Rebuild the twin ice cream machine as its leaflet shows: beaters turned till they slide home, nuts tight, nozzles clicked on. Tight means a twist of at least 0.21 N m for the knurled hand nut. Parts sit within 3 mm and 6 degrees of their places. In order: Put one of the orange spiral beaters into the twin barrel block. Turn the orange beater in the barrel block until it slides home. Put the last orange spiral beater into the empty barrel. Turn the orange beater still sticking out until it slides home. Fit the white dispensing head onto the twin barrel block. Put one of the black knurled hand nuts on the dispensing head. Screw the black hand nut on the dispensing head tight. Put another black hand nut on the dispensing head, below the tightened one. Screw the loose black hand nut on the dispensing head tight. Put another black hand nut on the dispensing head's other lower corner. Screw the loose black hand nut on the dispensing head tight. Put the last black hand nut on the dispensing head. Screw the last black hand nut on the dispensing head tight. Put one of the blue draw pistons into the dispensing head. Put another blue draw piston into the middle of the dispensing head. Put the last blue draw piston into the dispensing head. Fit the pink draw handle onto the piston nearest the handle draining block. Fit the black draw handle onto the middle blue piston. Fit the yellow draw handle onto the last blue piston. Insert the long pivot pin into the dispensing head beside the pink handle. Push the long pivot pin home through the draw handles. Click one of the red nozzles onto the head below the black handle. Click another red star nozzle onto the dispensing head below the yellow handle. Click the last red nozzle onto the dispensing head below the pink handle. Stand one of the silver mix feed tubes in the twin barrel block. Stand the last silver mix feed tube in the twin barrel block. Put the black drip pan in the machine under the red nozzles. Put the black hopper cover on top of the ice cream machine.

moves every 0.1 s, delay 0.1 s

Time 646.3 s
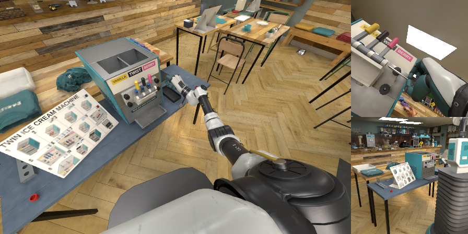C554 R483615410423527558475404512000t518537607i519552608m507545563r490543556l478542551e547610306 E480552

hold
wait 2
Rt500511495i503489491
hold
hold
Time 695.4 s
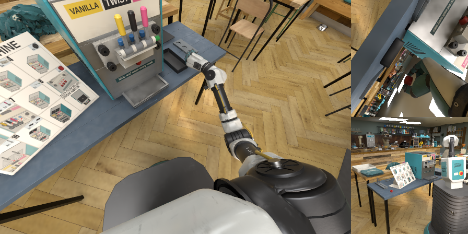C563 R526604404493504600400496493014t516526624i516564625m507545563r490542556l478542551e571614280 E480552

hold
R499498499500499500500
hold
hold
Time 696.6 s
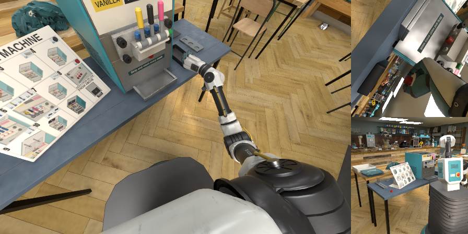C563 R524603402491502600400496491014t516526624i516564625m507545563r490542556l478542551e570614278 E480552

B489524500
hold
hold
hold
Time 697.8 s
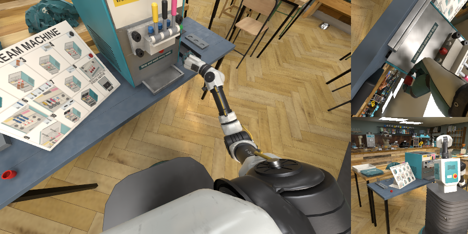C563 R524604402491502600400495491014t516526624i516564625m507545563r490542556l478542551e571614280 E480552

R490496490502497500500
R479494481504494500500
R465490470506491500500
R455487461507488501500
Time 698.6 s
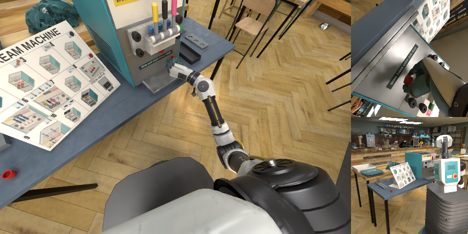C563 R496597378467487593406497466014t516526624i516564625m507545563r490542556l478542551e562622269 E480552

R459489464507488500500t502511498i501490497r500501500
R470491473505491500500
R483494486503495500500
R493497494
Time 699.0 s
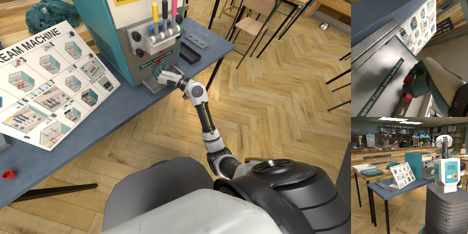C563 R483594367456479588411500455014t517526624i515564625m507545563r490543556l478542551e553625265 E480552

hold
hold
hold
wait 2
R498496502501500500500
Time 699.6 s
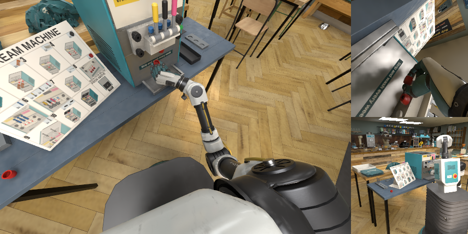C563 R483594367456479587411500455014t517526624i515564625m507545563r490543556l478542551e553625265 E480552

R496493506502500501500
R493491510503500501500
R491489513503500502500
R491488513503499502500t499510497
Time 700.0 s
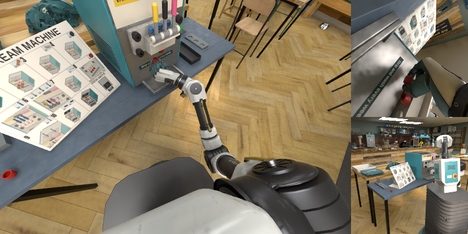C563 R481591371456476586411500455014t517526624i515564625m507545563r490543556l478542551e550624269 E480552

R492488512503500501500
R495490507
R498492502501500500500
R500494499
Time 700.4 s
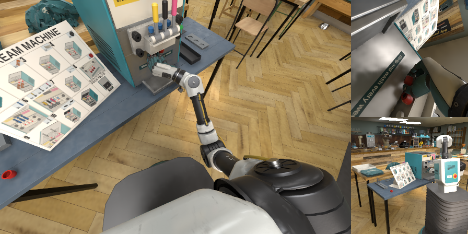C563 R479588375456473586411500454014t515526624i515564625m507545563r490543556l478542551e548623272 E480552

R500493498
R499493498
R500493498
R500493497
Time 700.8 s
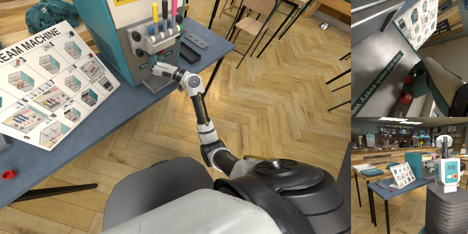C563 R479586374456473585411500454013t516526624i515565625m507545563r490543556l478542551e548623273 E480552

R501495496
R502496495
R502497495
R501497495
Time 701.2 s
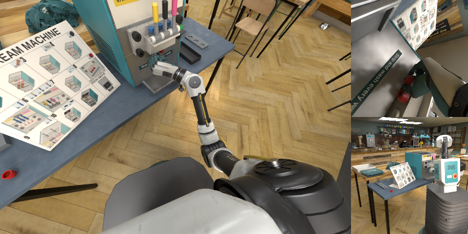C563 R480585373456473586411500454013t517526623i515565625m507545563r490543556l478542551e548623272 E480552

R501497496
hold
hold
R500497497t498513497i502486496
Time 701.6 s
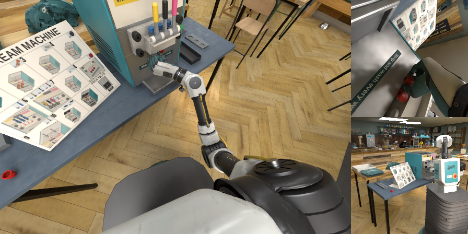C563 R480585372456473586411500454014t517526624i515565625m507545563r490543556l478542551e549623271 E480552

R500496496t499522493i504477491m500500501r500500501
R501496496t500528490i505471488
R501495496t500529490r500500499
R501495495i504471488r500500499
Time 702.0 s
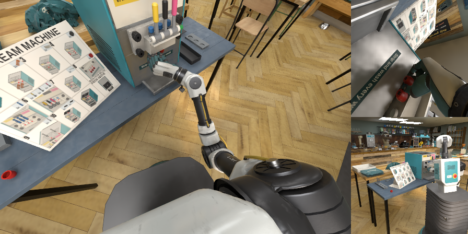C563 R480585372456473586411500454012t517527624i516564625m507545563r490543557l478542551e549623271 E480552

R501494495t500529489m500500499
R501493496
R500492496
R500492497
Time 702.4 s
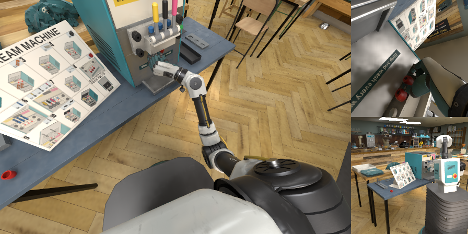C563 R480584371456474586411500454012t517527624i517564626m507545563r490543556l478542551e549623271 E480552

R500492497
R500492497
R500492496
hold
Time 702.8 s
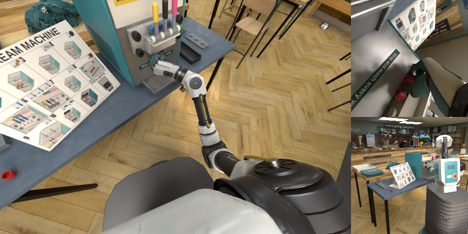C563 R480584371456474586411500454012t517527624i518564626m507545563r490543556l478542551e549623271 E480552

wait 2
R500493497t500515496i501484495
R499494497t499500500i500499500
R499496497t500498500i500502500
R499499498t499496500i500504500
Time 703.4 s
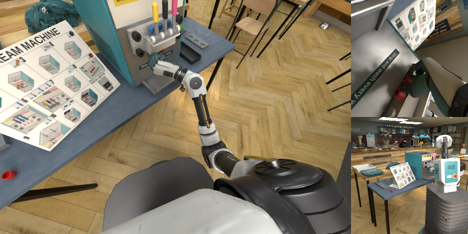C563 R480583371456473586411500454015t520525624i518566626m507545563r490543556l478542551e549623271 E480552

R500502500500500500500
R500504500
R500505499499500499500t498497500
R501506498
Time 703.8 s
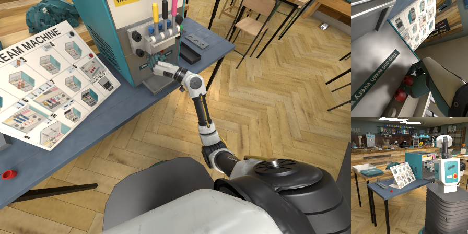C563 R480585372456473586411500454018t517524624i518569626m507545563r490543556l478542551e549623271 E480552

R502507494t500497500
R504508490t500499500m500500501r500500501
R507510484t499501500i498501500m500499505r500498504l500499501
R509512480m500498507r500499503l501498505
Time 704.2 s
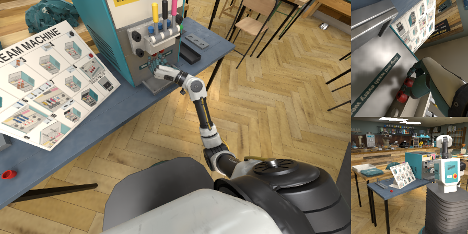C563 R482589368456474586411500454020t517522624i518569626m507545564r490542557l478541551e553624267 E480552

R509511480t499502500m500498508r500498507l500499504
R507508484t499501500i499500499m500500506l500499503
Rm500501504r500499505l501498503
R501500496l501499503
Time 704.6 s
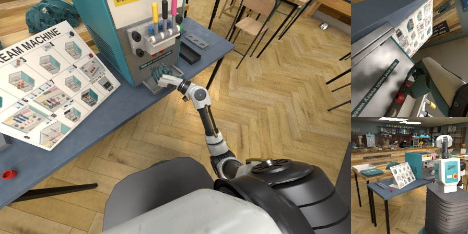C563 R485593363456474586411500454018t516523624i516569625m507543573r490540564l478539556e558625262 E480552

hold
Rm500500501r500500501
Rl500500501
R500500497498499498500t499496500i499505500l500500501
R500502493494497495500l500500501
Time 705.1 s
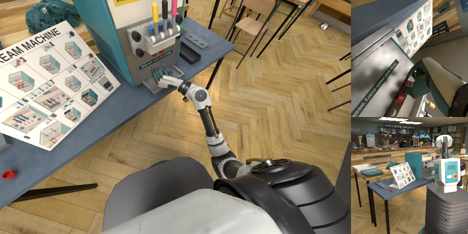C563 R485593362455475586411501454019t515523624i515570625m507544574r490540566l479539559e559625261 E480552

R501505487489494491500
R501507482485491487500
R501510480482490485500
R501511480480489484500
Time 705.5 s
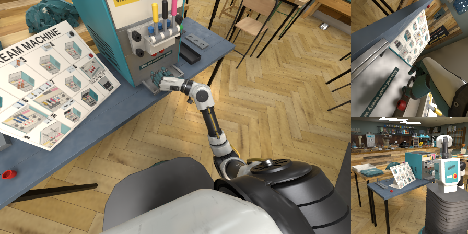C563 R485597356444499583417505444024t515520624i515574625m507544574r490540566l478539559e562624263 E480552

R501511480479489484500
R501511480479489484500
R501511480480490483500
R501511480480489483500
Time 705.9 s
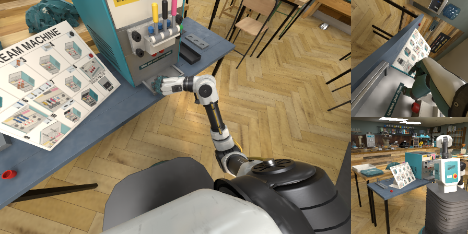C563 R486604348437534569427504431024t515520624i515574625m507544574r490540566l478539559e562621270 E480552

R500509483482490485500
R500507486485492488500
R500504490490495492500
hold
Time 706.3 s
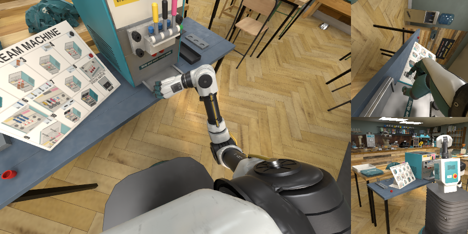C563 R486609342438558553436501423024t515520624i515574625m507544574r490540566l478539559e557620276 E480552

R499499498
hold
hold
hold
hold
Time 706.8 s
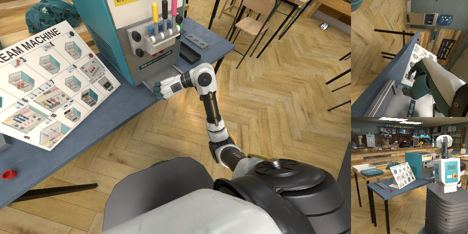C563 R486609342438559552436500423024t515520624i515574625m507544574r490540566l478539559e556620276 E480552

B499502501
B498508504
B495516509
B492525514
B489533519
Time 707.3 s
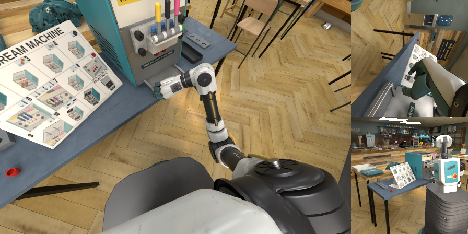C563 R485609341438559552436500423024t515520624i515574625m507544574r490540566l478539559e553620274 E480552

B487539523
B485546527
B483552530
B481557532
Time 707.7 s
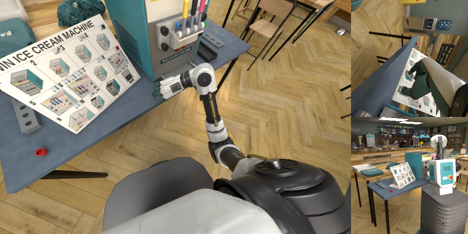C563 R486609341438559552436500423024t515520624i515574625m507544574r490540566l478539559e552620274 E480552

B480560534
B479562536
B478563537
B478563537
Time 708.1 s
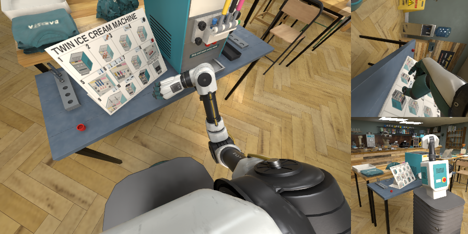C563 R486609341438559552436500423024t515520624i515574625m507544574r490540566l478539559e553620274 E480552

B479561536
B480559534
B482556532
B483552530
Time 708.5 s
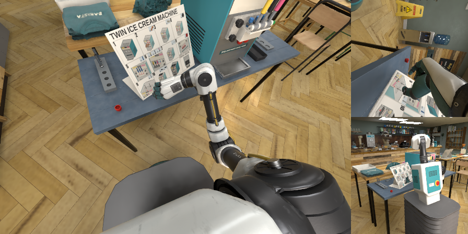C563 R486609342438559552436500423024t515520624i515574625m507544574r490540566l478539559e554620275 E480552

B485546526
B487539522
B490531518
B492524514
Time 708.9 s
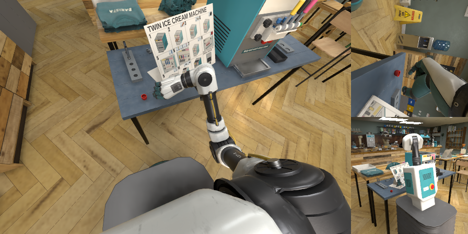C563 R487609342438559552436501423024t515520624i515574625m507544574r490540566l478539559e556620276 E480552

B495516509
B498507504
hold
hold
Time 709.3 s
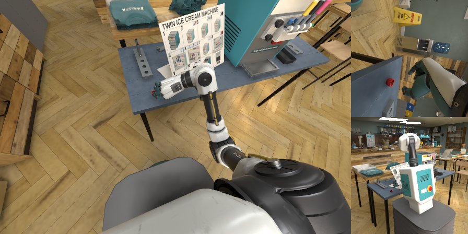C563 R487609342438559552436501423024t515520624i515574625m507544574r490540566l478539559e558620277 E480552

hold
hold
hold
hold
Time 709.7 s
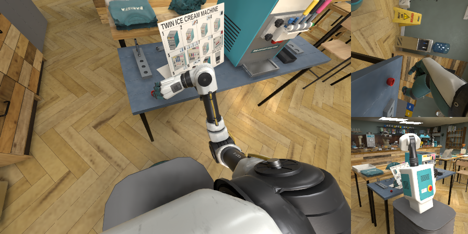C563 R486609342438559552436500423024t515520624i515574625m507544574r490540566l478539559e556620276 E480552

hold
hold
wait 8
R498504500502500503500
R498510501505500506500
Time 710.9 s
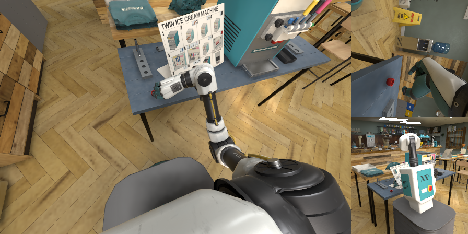C563 R486609342437557552436500423024t515520624i515574625m507544574r490540566l478539559e557620276 E480552

R497518503508500510500
R496523504511500512500
R496526505512500514500
R496525506511500514500
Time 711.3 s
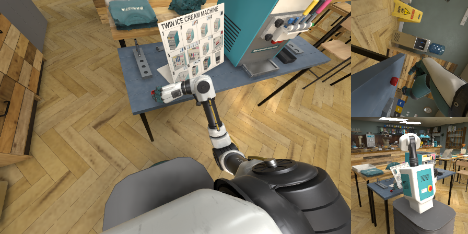C563 R484618344429540558436500423024t515520624i515574625m507544574r490540566l478539559e561622267 E480552

R494522507509501511500
R492517507506501507500
R489511508504500503500
R489506508
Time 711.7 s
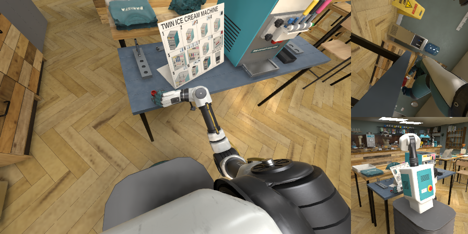C563 R481625347426526562436500423024t515520624i515574625m507544574r490540566l478539559e560624264 E480552

R491503506
R493502504
R496500502500500500500
hold
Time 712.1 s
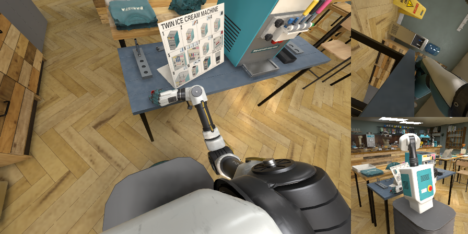C563 R479626350426526562436501423024t515520624i515574625m507544574r490540566l478539559e555624266 E480552

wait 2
Rt500505500i500496500
hold
Ri500496500
Rt500503500i500496500
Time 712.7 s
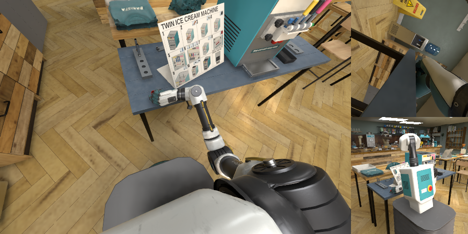C563 R479627350426526562436500423019t515524624i515571625m507544574r490540566l478539559e555624266 E480552

Rt500503500i500496500
Ri500496500
Rt500503500i500496500
Rt500501500i500498500
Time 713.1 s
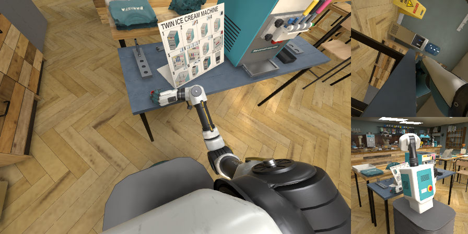C563 R479627350426526562436500423015t515526624i515568625m507544574r490540566l478539559e555624266 E480552

Rt501506499i501494499m500500498r500500498l500501499
Rt501510497i502490497m500500497r500500497l501500497
Rm500500497r500500497l501501497
Rt501511497i502489497m500500497r500500497
Rt501511498m500500497r500500497l501501498
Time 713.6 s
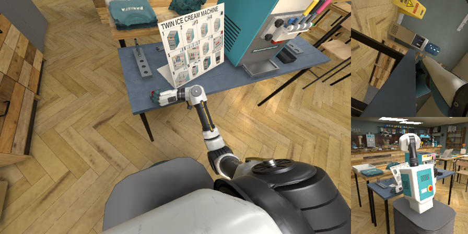C563 R479626350426526562436500423013t515527624i516566625m507544571r490540563l479540556e555624266 E480552

Rm500500497r500500497l500500498
Rm500500497r500500497l500500498
R500498499
R500494499m500500497r500501497l500501498
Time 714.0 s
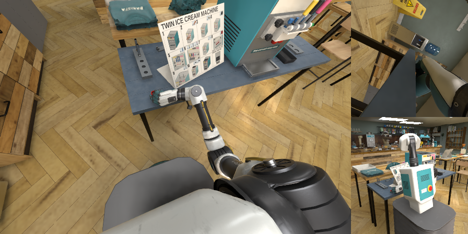C563 R479626350426526562436500423013t515527624i516566625m507544567r490540560l479540554e555624266 E480552

R499489499
R499481499m500500497l500501498
R499476498
R500472497m500501498r500501499l500501499
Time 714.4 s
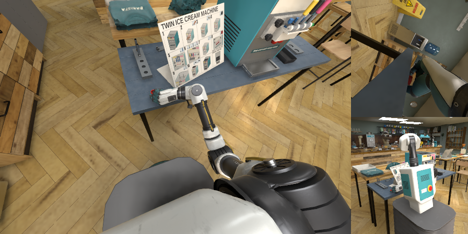C563 R479622350426526562436500423013t515527624i516566625m507544564r490541557l478541552e556624267 E480552

R502469494
R506462483
R509457472r499501499
R509461471
